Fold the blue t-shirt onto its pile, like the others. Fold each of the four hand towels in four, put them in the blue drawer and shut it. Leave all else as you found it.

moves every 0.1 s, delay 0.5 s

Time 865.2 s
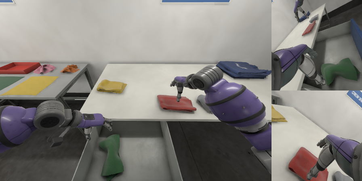C540 R559589352500599514499486599096t515488623i521604625m504606625r487607622e600575265 L457611302498600495416496445085t515503625i524402626m506403625r490460566e379548247 E500540

L501501507499482502500t500496500i500504500m500505500r501500500
L501501506499482502500i500504500r500500501
L501501506499482502500t500497500i500504500m500505500
L501501507499482502500t500497500i500504500e508506513
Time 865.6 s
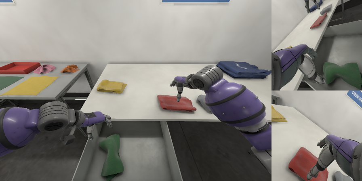C540 R559589352500599514499486599096t515488623i521604625m504606625r487607622e600575265 L458611305497600492437492423078t515500625i524405626m506407625r490460566e381551250 E500540

L502501507499482502500t500497500i500504500m500504500
L501501507499482502500t500497500i500504500m500503500
L501504506498482501500t500497500i500504500
L500511504498484501500t500495500m500503500r500500499
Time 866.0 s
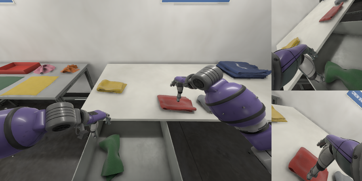C541 R559589352500599514499486599096t515488623i521604625m504606625r487607622e600575265 L458612307497599490457489411070t515495625i524409626m506411625r491460566e383554253 E500540

L500519502497485500500t500499500m500501500
L500524502497486500500t500496500i500502500m500502500
L499524502498487500500t500501500i500501500m500499500
L499524502498486500500
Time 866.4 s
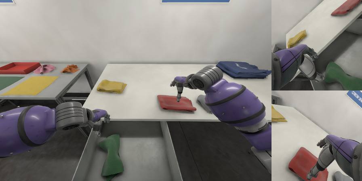C541 R559589352500599514499486599096t515488623i521604625m504606625r487607622e600575265 L458612310498599487485487402061t515492625i524414626m506416625r490460567e388558259 E500540

L499523502497486500500i500499500
L500523502497486499500
L500524501497486499500e509511504
L500523501498487500500
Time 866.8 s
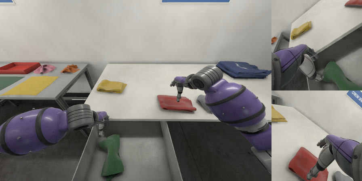C541 R559589352500599514499486599096t515488623i521604625m504606625r487607622e600575265 L459620311502598483508482402056t515488625i524417626m506418626r490460566e392565261 E500540

L499522502498488500500
L500521502499492500500
L500520502
L500520501
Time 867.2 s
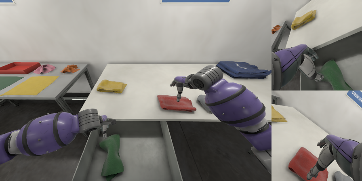C541 R559589352500599514499486599096t515488623i521604625m504606625r487607622e600575265 L459630312507598479528478406058t515490625i524417626m506417625r490460566e396570263 E500540

L499520501
L500520501
L500520501
L500519502
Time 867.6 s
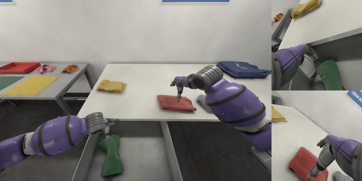C541 R559588352500599514499486599096t515488623i521604625m504606625r487607622e600575265 L459640313510597478541476412058t515490625i524417626m506417625r490460566e400575263 E500540

L500518502
L500511500
hold
hold
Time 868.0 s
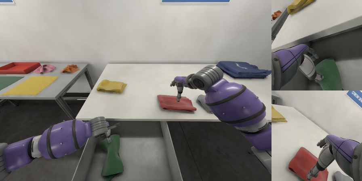C541 R559588352500599514499486599096t515488623i521604625m504606625r487607622e600575265 L459648313510597478541476412058t515490625i524417626m506417625r490460566e402578262 E500540

hold
hold
hold
Lt500500499
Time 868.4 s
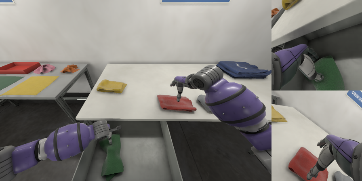C541 R559589352500599514499486599096t515488623i521604625m504606625r487607622e600575265 L458654313510597478541476412058t515490625i524417626m506417625r490460566e403580261 E500540

hold
hold
hold
hold
hold
hold
Lt500500501
hold
hold
Lt500499500
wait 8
L500503500t501500500e500497503
L500505501e501499502
L500505501
L501506499
L500506500
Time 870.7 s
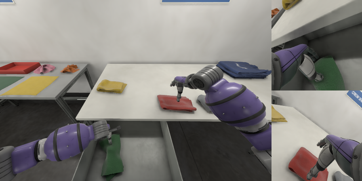C541 R559589352500599514499486599096t515488623i521604625m504606625r487607622e600575265 L458654313510597478541476412058t515489624i524417626m506417625r490460566e403580261 E500540

L500505500
L500503500
hold
hold
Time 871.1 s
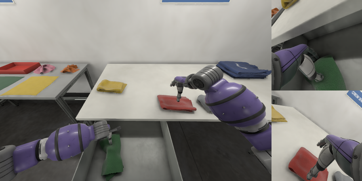C541 R559589352500599514499486599096t515488623i521604625m504606625r487607622e600575265 L458656314510597478541476412058t515490624i524417626m506417625r490460566e403580262 E500540

hold
L500503500
L500505500t500499500
L500506500
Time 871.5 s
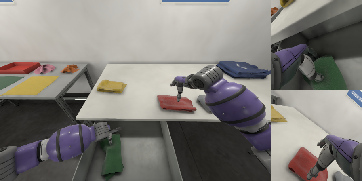C540 R559589352500599514499486599096t515488623i521604625m504606625r487607622e600575265 L458657314510597478541476412058t515490624i524417626m506417625r490460566e404581262 E500540

L500505500
L500504499
hold
Lt501498500
hold
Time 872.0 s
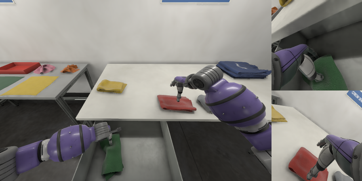C540 R559589352500599514499486599096t515488623i521604625m504606625r487607622e600575265 L458659314510597478541476412059t515490624i524417626m506417625r490460566e404581262 E500540

Lt501497500
hold
hold
hold
Li501499500
hold
Lt501496501
hold
Lm500500499
hold
Lt501497500i500499500
Lm500500501
Lt501497499m500500501
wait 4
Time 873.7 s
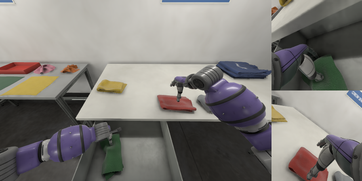C540 R559589352500599514499486599096t515488623i521604625m504606625r487607622e600575265 L458659314510597478541476412058t515490624i524417625m506417625r490460566e404581262 E500540

Lt502496500i500498500
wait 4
L500503499498500499500t501496500i500501500
L500503499496500498500t500492500i500503500m500503499
L501504498495500498500t501485499i500508500m500507499r500500497
L501504496495500498500t501483499i500509500m500508499
L501504496496500499500t502478496i499512499m500511498r500500497
L500503497497500499500t502476494i499512498m500512497r500500497
L501502497t502479494i499511498m500511497
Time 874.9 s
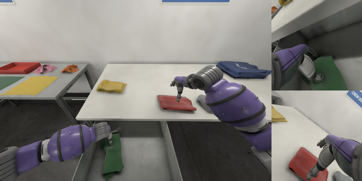C540 R559589352500599514499486599096t515488623i521604625m504606625r487607622e600575265 L458659314511596476540474412057t515488624i524417625m506417625r490460566e404581262 E500540

L500502498498500500500t501484496i500509499m500508499r500500497
L500502498498500500500t501489498r500499497
L500502498t501491498m500505500
L501502497498500499500t501491498i500506499r500499497
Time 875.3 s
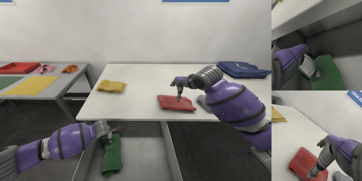C540 R559589352500599514499486599096t515488623i521604625m504606625r487607622e600575265 L459659312513595471539468414029t516473623i523429624m506429623r490460562e404581262 E500540

L501502496t501489497i499507499m499506499r500499498
L501501497498500499500
L501501496t501485495i499509498m499508498r500499499
L501501497500500500500t502482494i499510497m500509497r500499499
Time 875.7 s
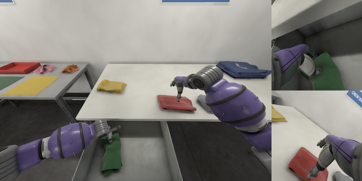C541 R559589352500599514499486599096t515488623i521604625m504606625r487607622e600575265 L459659312514594469539466415019t516467622i523433624m506433623r490459558e404581262 E500540

L501501496502500501500i499510497
L502500496503500502500t501483494m500508498
L502500496503500502500t501483494i499510498m500508498
L501500497503500502500t501483494m500509498
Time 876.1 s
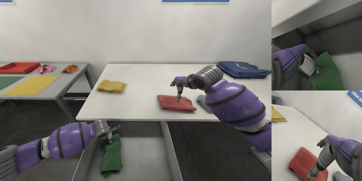C540 R559589352500599514499486599096t515488623i521604625m504606625r487607622e600575265 L460658310515593466539463416016t516466622i523435625m506435623r490458556e404580262 E500540

L501501498504500502500t501482493i499511497m500509497
L501501498504500501500t501481493i499511496m499510496
L501501498503500501500i499512496
L500501499504500502500
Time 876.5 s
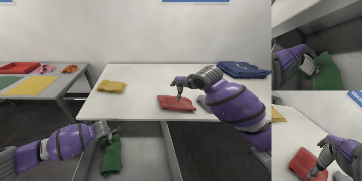C540 R559589352500599514499486599096t515488623i521604625m504606625r487607622e600575265 L460658309513594470540467414012t517464622i523436624m506437624r490457556e404581262 E500540

L500501499504500502500m500510496
hold
hold
hold
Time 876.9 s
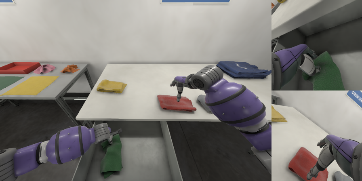C540 R559589352500599514499486599096t515488623i521604625m504606625r487607622e600575265 L461658309512596475540472413011t517463622i523437625m506438624r490457556e404581261 E500540

Lt501481493
hold
hold
hold
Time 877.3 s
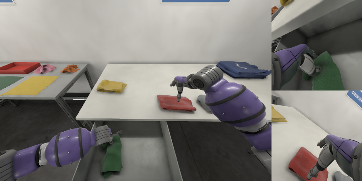C540 R559589352500599514499486599096t515488623i521604625m504606625r487607622e600575265 L461658309510597478541475412010t517463622i523437625m506438624r490457556e404582260 E500540

Lt501481492
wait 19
L501492498501501501500e497495502
L501482497502502501500
L502477496502502501500
L502475496502502501500
L502475496502502501500
L502476496502502501500i499512496
L503477496502502501500
L503476497502502501500e496492504
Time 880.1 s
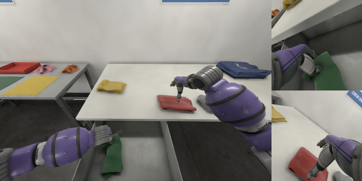C541 R559589352500599514499486599096t515488623i521604625m504606625r487607622e600575265 L461652308509597480539478411010t517463622i523437625m506438624r490457556e402580260 E500540

L504475497503505501500e496490505
L506475498503508501500
L508474498503510501500
L508473498503510501500
